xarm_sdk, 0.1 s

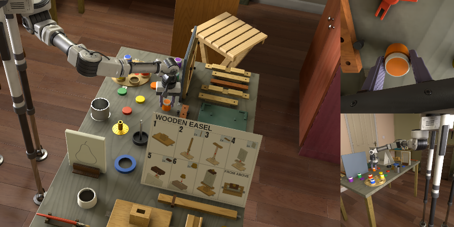R 792 -257 33, 0 -1 -100, -98 18 0, 41. Base. Camera 397 -1685 1452, 20 68 -71, 98 -20 8
arm.set_servo_cartesian([792.3, -257.0, 32.9, -179.7, -0.3, -100.2])
arm.set_gripper_position(319)
base.move(0.0, 0.0, 0.0)

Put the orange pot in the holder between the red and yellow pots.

arm.set_servo_cartesian([777.9, -249.7, 64.9, -179.7, -0.3, -98.7])
arm.set_gripper_position(289)
base.move(-0.1, -0.2, 0.0)
